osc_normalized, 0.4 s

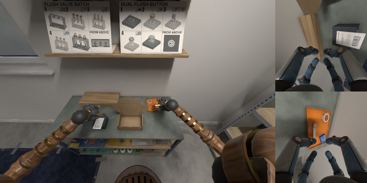R 666 -336 178, 64 -11 -76, 52 -66 53, 52, tips 0 -36 179, 35 0 179, 0 36 179, -35 0 179. L 626 308 235, 68 9 -73, -60 -51 -62, 32, tips 0 26 179, 25 0 178, 0 -26 179, -26 0 179. Base. Camera 116 -11 916, 71 -9 -69, -13 -99 0

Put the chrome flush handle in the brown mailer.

[0.247, -0.038, -0.238, 0.057, 0.361, 0.010, 0.47, 0.000, 0.000, 0.000, 0.000, 0.000, 0.000, 0.000, 0.000, 0.000, 0.000, 0.000, 0.000, 0.002, 0.000, -0.001, 0.000, 0.000, 0.000, 0.67, 0.000, 0.000, 0.000, 0.000, 0.000, 0.000, 0.000, 0.000, 0.000, 0.000, 0.000, 0.000, 0.000, 0.000, 0.000]
